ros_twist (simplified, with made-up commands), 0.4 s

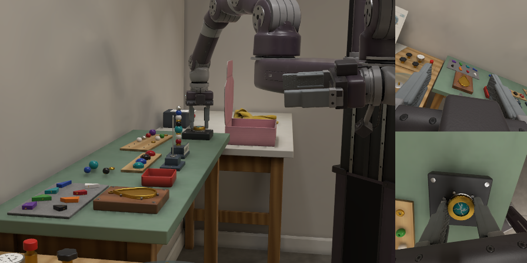R -16 -697 946, -1 1 -100, -91 42 1, 42. L 344 206 1161, 78 -62 -7, -60 -77 21, 94. Base. Camera 982 945 1245, -51 -84 -17, -86 52 1

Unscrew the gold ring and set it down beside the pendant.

right_twist: {linear: {x: -0.001, y: 0.000, z: 0.037}, angular: {x: 0.00, y: 0.00, z: 0.00}}
right_gripper: {position: 0.032}
left_twist: {linear: {x: 0.000, y: 0.000, z: 0.000}, angular: {x: 0.00, y: 0.00, z: 0.00}}
left_gripper: {position: 0.094}
cmd_vel: {linear: {x: 0.000, y: 0.000}, angular: {z: 0.000}}
